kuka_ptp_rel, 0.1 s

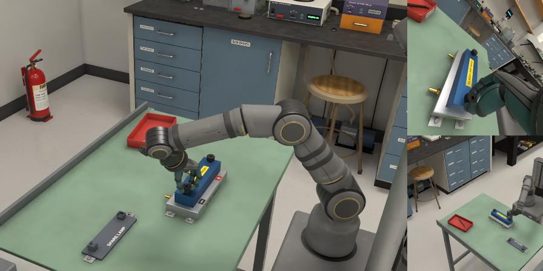R joints -26 30 -4 80 -22 97 139, 455 82 84, 0 0 -100, -41 -91 0, 17, tips 12 23 104, 18 54 105, 3 51 104. Torso joints 467. Base. Camera 43 1015 842, 32 -80 -50, -92 -40 5

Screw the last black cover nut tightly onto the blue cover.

GRIP(3.9)
SET_thumb({thumb_x -0.7, thumb_y -6.5, thumb_z 1.5})
SET_index({index_x 0.4, index_y 4.0, index_z 1.0})
SET_middle({middle_x -0.1, middle_y 1.1, middle_z 0.0})
